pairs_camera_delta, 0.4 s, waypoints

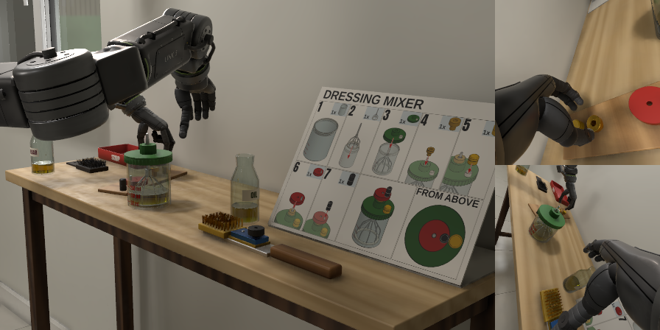R -104 -64 1178, 0 95 30, 5 -30 95, 81, tips 13 -25 94, 17 104 95, 3 104 96, -11 105 93, -24 99 76. L -234 -29 1689, -1 98 21, -99 -4 13, 38, tips 12 -14 105, 20 -65 105, 5 -65 105, -8 -34 56, -18 -33 50. Base. Camera 394, 1 -98 -21

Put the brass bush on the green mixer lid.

R: position x=+0 y=+0 z=+0 index index_x=+0 index_y=+0 index_z=+0 ring ring_x=+0 ring_y=+0 ring_z=+0 little little_x=+0 little_y=+1 little_z=-1 | L: position x=+0 y=+32 z=+7 rotation rx=+0.5 ry=+0.6 rz=-0.3 grip=+1 thumb thumb_x=+0 thumb_y=+0 thumb_z=+0 middle middle_x=+0 middle_y=+0 middle_z=+0 ring ring_x=+0 ring_y=+1 ring_z=-1 little little_x=+0 little_y=+1 little_z=-1 | base forward=+0 left=+0 turn_left=+0.0
